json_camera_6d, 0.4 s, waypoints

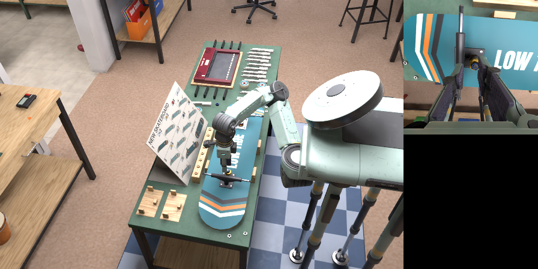R 98 130 1507, 6 69 72, 18 -72 67, 26. Base. Camera 1346, -7 -69 -72
{"arm": {"position": [0.098, 0.130, 1.507], "rotation": [-0.982, -0.085, 0.167, 0.177, -0.720, 0.671], "gripper": 0.026}, "base": [0.000, 0.000, 0.000]}

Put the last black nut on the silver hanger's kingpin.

{"arm": {"position": [0.099, 0.130, 1.507], "rotation": [-0.982, -0.085, 0.168, 0.177, -0.719, 0.672], "gripper": 0.026}, "base": [0.004, -0.029, 0.000]}
